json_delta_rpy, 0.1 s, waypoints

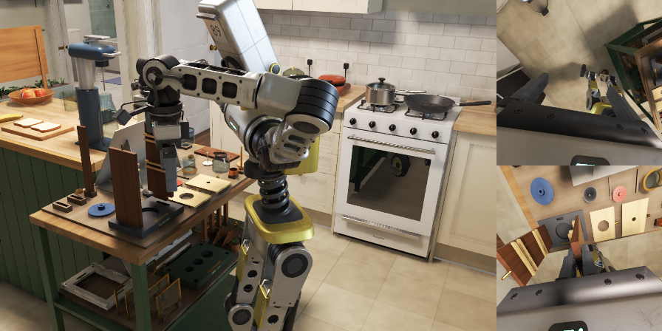R 323 -315 321, 0 0 -100, -71 -70 0, 12. L 329 325 425, 0 0 -100, 0 -100 0, 110. Base. Camera 398 1198 804, -24 -89 -38, -97 26 1

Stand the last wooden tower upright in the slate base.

{"right": {"position": {"x": 0.2, "y": -0.3, "z": -9.6}, "rotation": {"roll": 0.1, "pitch": 0.1, "yaw": 0.1}, "grip": 0.00}, "left": {"position": {"x": 0.1, "y": -0.5, "z": -0.2}}}
